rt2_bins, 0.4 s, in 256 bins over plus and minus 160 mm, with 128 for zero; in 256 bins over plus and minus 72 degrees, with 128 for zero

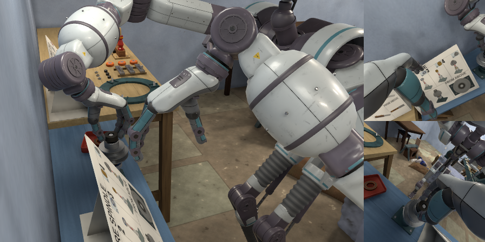R 695 -10 195, -1 -1 -100, -98 -21 1, 33, tips 22 31 154, 34 84 154, 9 85 155. L 628 297 333, 0 0 -100, -100 0 0, 119, tips 22 14 152, 30 -130 154, 6 -130 154. Base. Camera 841 833 703, -36 -80 -48, -92 39 4

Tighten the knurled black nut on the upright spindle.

0 128 128 128 128 128 187 177 128 125 128 128 130 128 128 131 128 128 128 128 128 128 128 0 128 128 128 128 128 128 128 128 128 128 128 128
